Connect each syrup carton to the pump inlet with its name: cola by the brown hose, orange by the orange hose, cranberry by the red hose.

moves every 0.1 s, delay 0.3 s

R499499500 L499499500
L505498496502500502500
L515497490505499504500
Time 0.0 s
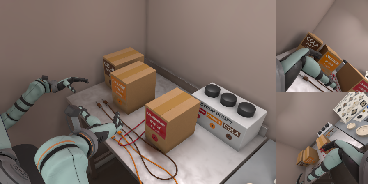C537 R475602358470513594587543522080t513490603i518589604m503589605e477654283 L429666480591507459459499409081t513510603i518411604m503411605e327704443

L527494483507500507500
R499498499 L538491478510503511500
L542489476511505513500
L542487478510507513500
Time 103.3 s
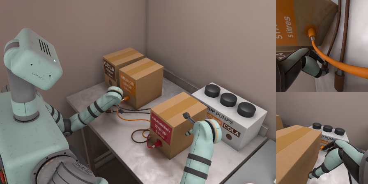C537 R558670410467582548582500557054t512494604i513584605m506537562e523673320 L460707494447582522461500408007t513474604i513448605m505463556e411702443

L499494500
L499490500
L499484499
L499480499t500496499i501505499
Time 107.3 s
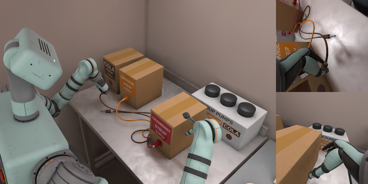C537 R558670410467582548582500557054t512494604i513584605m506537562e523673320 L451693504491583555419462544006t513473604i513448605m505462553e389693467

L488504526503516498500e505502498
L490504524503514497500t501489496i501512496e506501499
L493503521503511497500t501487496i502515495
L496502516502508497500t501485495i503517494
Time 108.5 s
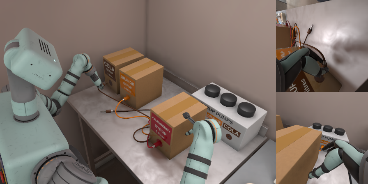C537 R558670410467582548582500557054t512494604i513584605m506537562e523673320 L446697524521578559442462572005t514472604i513447605m505462552e390693468

L500499498507508503500
L500499498507508503500e504502497
L500498499507509502500
L500498499507508502500
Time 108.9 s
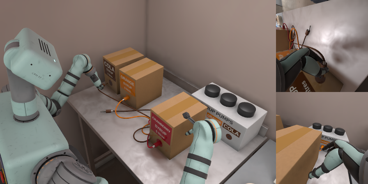C537 R558670410467582548582500557054t512494604i513584605m506537562e523673320 L446697523524575562448456573005t514472604i513447605m505462552e390693468

L499499499506506502500
L499499499504505501500
L499498499502503501500
L499498499
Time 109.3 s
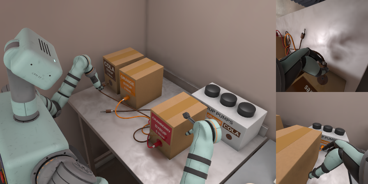C537 R558670410467582548582500557054t512494604i513584605m506537562e523673320 L446697523529569566459447574005t513472604i513447605m505462552e390694466

hold
hold
L502497499501502498500
L504496500502502498500
L504497501501501499500
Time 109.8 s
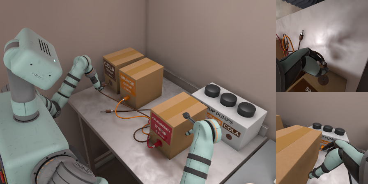C537 R558670410467582548582500557054t512494604i513584605m506537562e523673320 L446697523530568567462444574005t513472604i513447605m505462552e390694466

L503498501
L503498502e509500499
L503498502e509500499
L504499502
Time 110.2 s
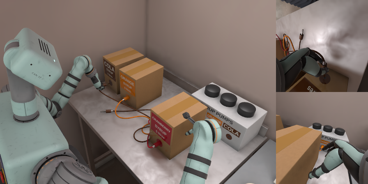C537 R558670410467582548582500557054t512494604i513584605m506537562e523673320 L448697524533566567463444574005t513472604i513447605m505462552e391694466

L504499503
L503498503
L502498501
L501498500
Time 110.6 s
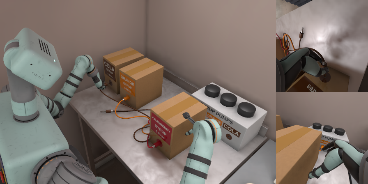C537 R558670410467582548582500557054t512494604i513584605m506537562e523673320 L450697525533566567463444574005t513472604i513447605m505462552e394694466

hold
Lt500488497i502513496
Lt500486496i503516495
L500498499501500499500t500483494i503519493
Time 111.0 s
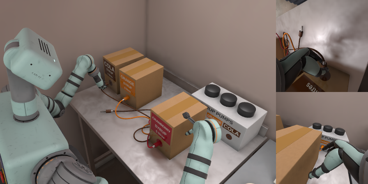C537 R558670410467582548582500557054t512494604i513584605m506537562e523673320 L451697526533566567463444574005t514472604i513447605m505462552e395693467

L500499500502497498500t500481492i504521491
L501500501503494496500t500479491i504523490
L501501501503492496500
L501501501503492496500
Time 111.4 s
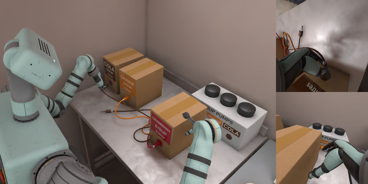C537 R558670410467582548582500557054t512494604i513584605m506537562e523673320 L451697526533566568461443573004t514472604i513448606m505462552e395693466

hold
L500499500501499499500
hold
hold
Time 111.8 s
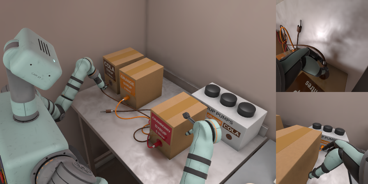C537 R558670410467582548582500557054t512494604i513584605m506537562e523673320 L451697526529561574451443566004t513471604i515448606m505462552e396696462

L501498501t504471486i504531483m500500501
L502498502t504469484i504533481
L504499503t504468483i505534480
L505499504t505468483
L505498504
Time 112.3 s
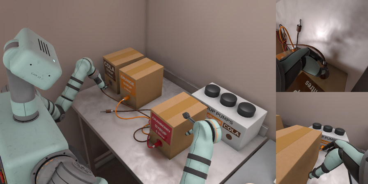C537 R558670410467582548582500557054t512494604i513584605m506537562e523673320 L451697527529561574451443566003t513471604i514448605m505462552e396697462

L506498505i506533481
L508499506e510497502
L510499508
L510498508
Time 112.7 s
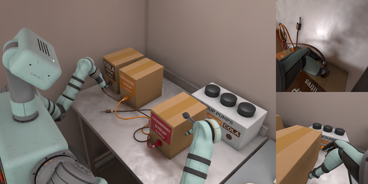C537 R558670410467582548582500557054t512494604i513584605m506537562e523673320 L453697528529561574451443566003t514471604i514448605m505462553e397696463

L510498507
L508498505
R500499499 L505495500501500499500
L501492494t499476486i505526484
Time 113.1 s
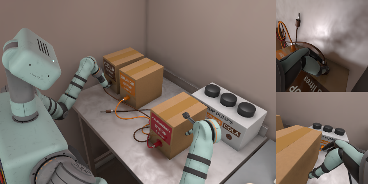C537 R558670410467582548582500557054t512494604i513584605m506537562e523673320 L456698531528561574451443566001t517469603i514450605m505462553e400694464

L497492492
L495492490
L494492490
L494492490
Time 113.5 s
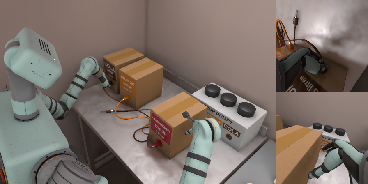C537 R558670411467582547582500557054t512494604i513584605m506537562e523673320 L456699532528561574451443566000t518462601i515455603m505462553e400694464

Lt500477486i505527484
L496492492
hold
Lt500477486i505527483
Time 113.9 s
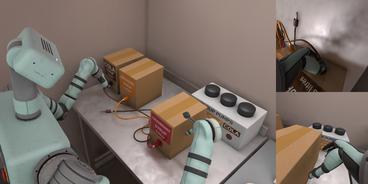C537 R558670411467582547582500557054t512494604i513584605m506537562e523673319 L455699531529561574451443566000t517462601i514455603m505462553e399695463

hold
R499495496t501504500i500496500 Lt500482490i504521488
R499485495499498498500t501509500i500491500 Lt500494497i501508497
R497473494498496495500t500513500i500487500 L497491492t500501500i501500500
R488462497498494493500t500512500i500488500 L494485485i500499500
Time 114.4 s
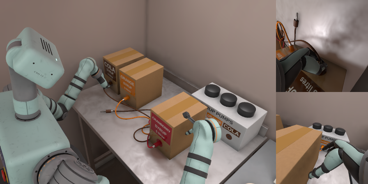C537 R558670411467582547582500557053t512494604i513584605m506537562e523673319 L455699530528560574451443565000t517461601i514455604m505462553e398695463

R479456501498492491500t500512500i500488500e512477510 L492478477t499501500i500500499e499502497
R468461508498492491500t500512500i500489500 L492468470502500498500t499500499i500504498e497502497
R460472514498492493500i500492499m500500499 L492463465504501497500t498505500i500503498m500501501e492501500
R456484521499492495500t500499500i500499500m499500500 L493464466505501495500t497515502i499489501m500500502e489502501
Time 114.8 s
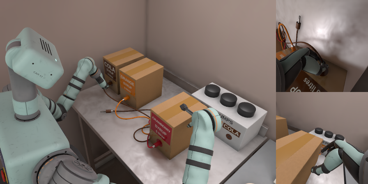C537 R555658410471586543578495563033t513507604i513570605m506537562e526666319 L453697527528560575450443565000t519465602i514445606m505462553e397696462

R454493525499492495500t500501500i500499500 L494465469506501493500t497519502i499485501m500501503e489500502
R454500526500493496500t501507499i501492499 L494467475505502494500t497516502i499488501m500501506e485495509
R454505526500493497500t501521495i502479494m500500498 L494471481502502495500i499493500m500501507e478488518
R455510526500493498500t500501500i499500500m500500501 L494478487500501496500t498505501m500500505e480487519
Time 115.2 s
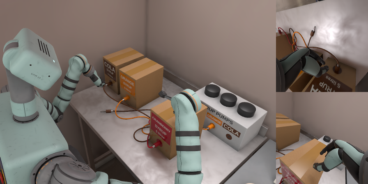C537 R538648417476590537569488572022t513515605i513562605m505537562e530659326 L450681513532553579447441561006t516473603i514445605m505462554e394697461

R456513527500493498500t499496501i499507502 L495484491499501498500m500500503e487489514
R459516527500493498500i499512503m500500501 L497491495
R460517527500493498500 Lm500500501
R461519527501493499500t500498500
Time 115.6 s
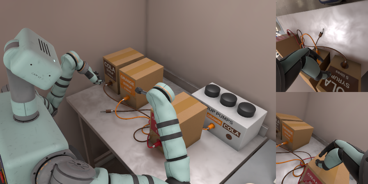C537 R518652429477591534560486579007t513525603i513552603m505537562e528661337 L448670505537548580444443560024t513486604i513436605m505463561e385693467

R462520528501492499500
R463522529500491500500e479517526
R465523529500491500500
R466524530501490501500
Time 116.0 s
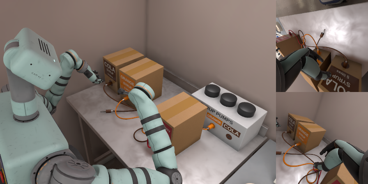C537 R500661442476592531551485585017t512519604i513561605m505537562e523665349 L448669505537548579444443561024t513486605i513435605m505463562e383692469

R468524531501489502500
R470525532500487503500e484501521
R472526532499485504500e493487520
R478525531498485506500e495482521
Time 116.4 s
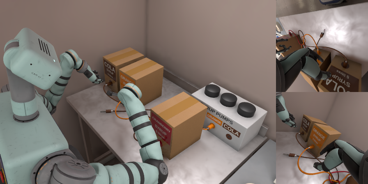C537 R485672456471592527538485591018t512518604i513561605m505537562e513671361 L447669505537548579444443561024t513486605i513435605m505463562e383692469

R484522529498485508500e488488523
R489519526497485508500
R493517522496485508500
R496514515496487508500
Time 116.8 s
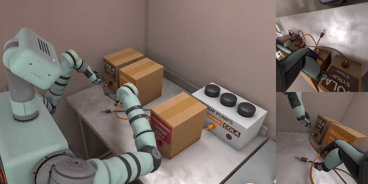C537 R473683470459590516517491598018t512518604i513561605m505537562e509667370 L447669505537548579444443561024t513486605i513435605m505463562e383692469

R497511509497491507500
R499508505498494504500e488490514
R499506502499496503500e493489510
R500503500500498502500e496493506
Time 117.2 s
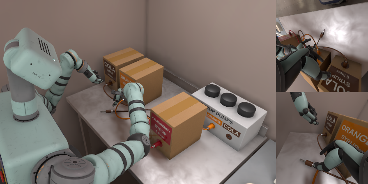C537 R469691479447585500496498600018t512518604i513561605m505537562e499663381 L447669505537548579444443561024t513486605i513435605m505463562e383692469

R500501499e498496503
R500500498500500500500e499498502
R500499498
hold
